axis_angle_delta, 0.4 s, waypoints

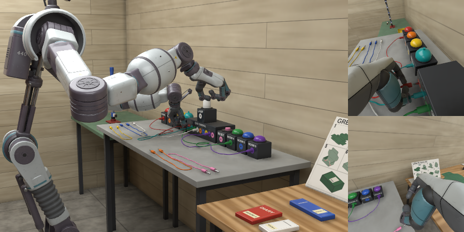R 585 -479 303, 30 36 -88, 76 -65 0, 10, tips 24 37 133, 26 80 135, 9 54 92. L 825 239 41, 38 -15 -91, 10 -97 20, 0, tips 25 -44 133, 27 -72 135, 8 -56 79. Base. Camera -358 -1964 553, 45 88 -17, 89 -46 -1

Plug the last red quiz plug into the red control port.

right position: 0.0 0.0 0.0; gripper: 1.0; thumb: 0.0 0.0 0.0; index: -0.1 0.0 0.0; middle: 0.0 0.0 0.0
left position: 1.5 0.0 -0.6; rotation: 0.09 -1.00 0.00 5.5; thumb: 0.0 -0.6 -0.3; index: 0.1 0.6 -0.3; middle: 0.0 0.1 0.1
base: 0.0 0.0 0.0
